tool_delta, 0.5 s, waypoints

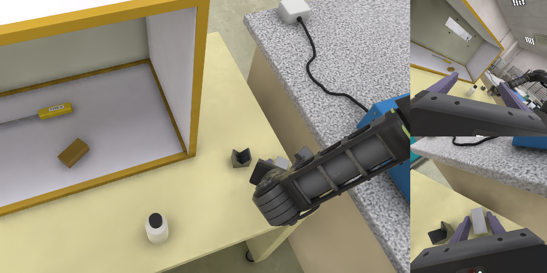R 228 748 363, 27 76 59, 91 0 -42, 46. L -208 506 -65, 24 7 97, 89 -42 -18, 110. Camera 771, 6 86 51, 100 -7 0

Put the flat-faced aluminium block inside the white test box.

R503500497501500499454 L500500500500500500500
